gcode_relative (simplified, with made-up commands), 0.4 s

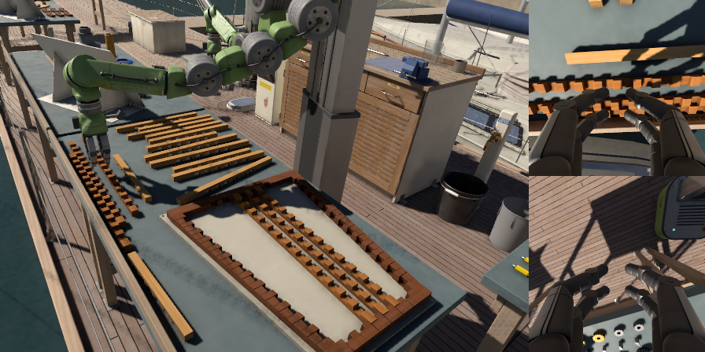R 214 -608 85, 0 0 -100, 0 100 0, 23, tips 18 -19 146, 18 19 146, -18 19 146, -18 -19 146. L 682 160 63, 0 0 -100, -27 96 0, 23, tips 18 20 147, 18 -19 147, -18 -19 147, -18 19 147. Base. Camera 523 1213 633, -27 -81 -52, -96 28 7

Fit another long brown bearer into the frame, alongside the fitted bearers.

T1 G91 G1 X0.0 Y0.0 Z0.0 A0.0 B0.0 C0.0 S22.6
T2 G91 G1 X-7.2 Y4.2 Z0.2 A0.0 B0.1 C-27.5 S22.5
